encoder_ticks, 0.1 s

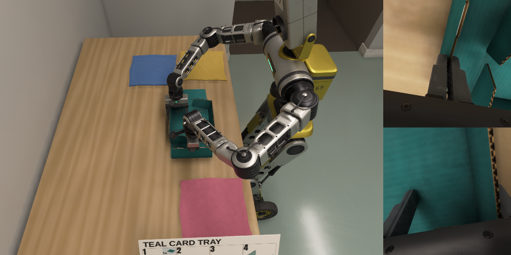R joints 71 26 -94 76 88 -63 -40, 489 -71 16, -2 26 -97, 100 -2 -2, 81. L joints 76 41 -93 101 78 -79 60, 432 162 71, 0 -2 -100, -3 -100 2, 4. Torso joints 436. Base. Camera 485 864 1128, -4 -61 -79, -100 7 0
2860,2339,974,2909,3044,1329,1590,81,2914,2519,990,3199,2933,1145,2725,4,436,0,0,2048

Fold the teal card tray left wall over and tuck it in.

2850,2336,967,2906,3026,1350,1596,80,2903,2513,981,3182,2921,1156,2719,0,434,0,0,2048
